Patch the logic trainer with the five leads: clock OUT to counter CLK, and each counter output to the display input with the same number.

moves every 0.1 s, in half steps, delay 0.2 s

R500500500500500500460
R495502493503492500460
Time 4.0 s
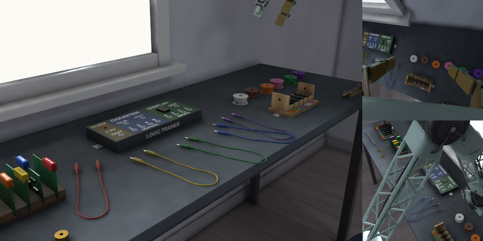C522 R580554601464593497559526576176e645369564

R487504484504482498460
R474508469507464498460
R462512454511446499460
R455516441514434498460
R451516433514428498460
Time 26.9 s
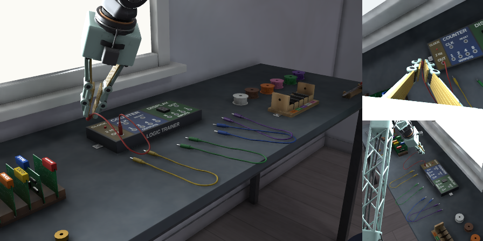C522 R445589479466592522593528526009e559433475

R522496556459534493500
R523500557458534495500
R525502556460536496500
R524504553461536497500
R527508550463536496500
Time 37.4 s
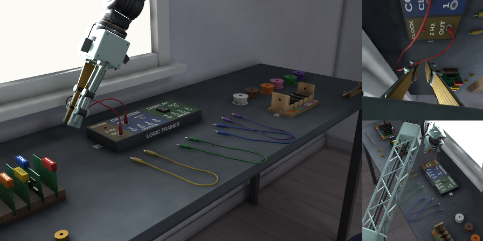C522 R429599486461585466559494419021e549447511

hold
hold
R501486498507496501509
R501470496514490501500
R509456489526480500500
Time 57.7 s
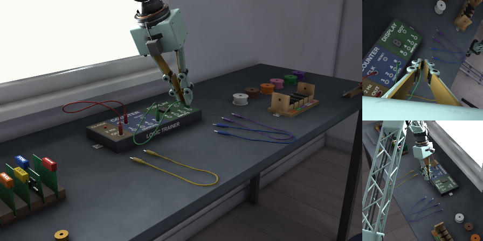C522 R503592508529594518592478468009e559427497

R476492537453478514500
R477500535454478512500
R477506535454476512500
R478514534452476513500
R478518534448476514500
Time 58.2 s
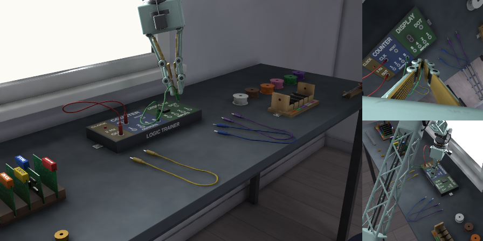C522 R497588518518597483598482499009e564422521

R481526531452478513500
R484530523461484510500
R489532514474490507500
R494530508
R498526503496500502500
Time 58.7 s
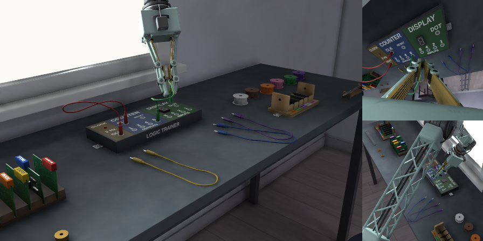C522 R492593526515585450597498525009e559438545

R498518499
R498512499
R500508500
hold
hold
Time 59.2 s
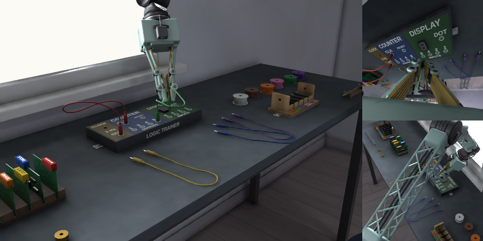C522 R491599527514582445596501527009e557445549

hold
hold
hold
hold
hold
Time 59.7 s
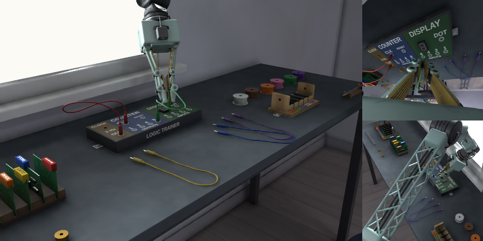C522 R491599527514582445596501526009e557445549

R500506500
R500514500
R497516500
R497512500
R500510500
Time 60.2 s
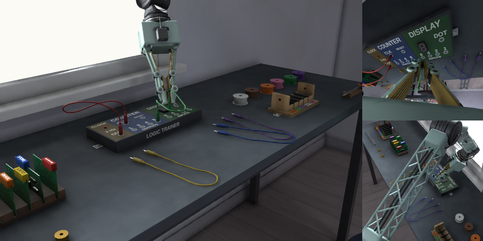C522 R491601527514582445596501527009e557446549

R500510500
R500506500
hold
hold
hold
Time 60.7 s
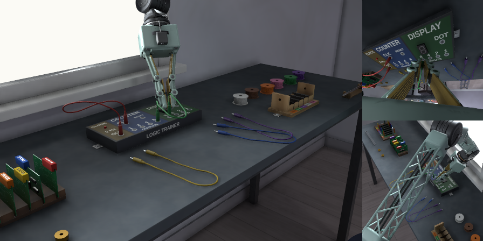C522 R491603527514582445596501527009e556448549

R500510500
R500516500
R500520500
R500520500
R500522500
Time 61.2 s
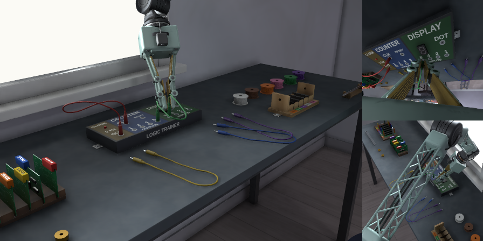C522 R491604527514582445596501527009e555449549

R500522500
R500518500
R500520500
hold
hold
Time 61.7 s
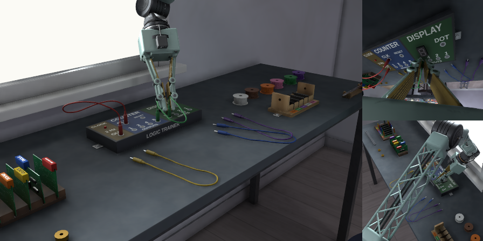C522 R491606527515581444596501527009e555451550

hold
hold
hold
hold
R500512500
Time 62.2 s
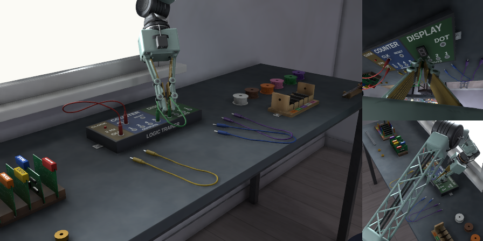C522 R491606527515581443596501527009e555451550

R500504500
R500500500
R500498500
R500498500
hold
hold
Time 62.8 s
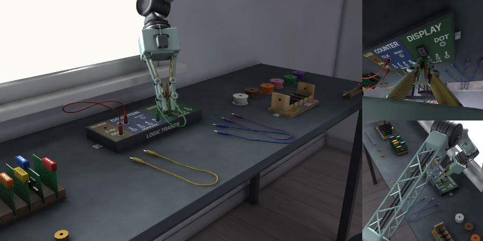C522 R491606527514582445596501526009e555449549

hold
R500498500498500499511
hold
hold
hold
hold
